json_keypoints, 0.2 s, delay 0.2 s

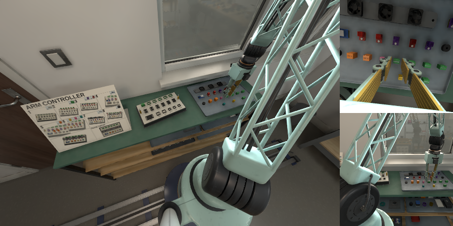R 505 -438 867, 0 1 -100, 4 -100 -1, 34. Base. Camera 49 187 1495, 55 -18 -82, -31 -95 0
{"arm": {"points": [505.3, -438.8, 986.9, 503.8, -411.2, 867.0, 505.7, -465.1, 866.7]}, "base": [0.0, 0.0, 0.000]}

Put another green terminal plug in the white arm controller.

{"arm": {"points": [505.1, -438.8, 978.4, 504.4, -423.0, 858.5, 505.5, -453.9, 858.4]}, "base": [0.0, -0.1, 0.000]}
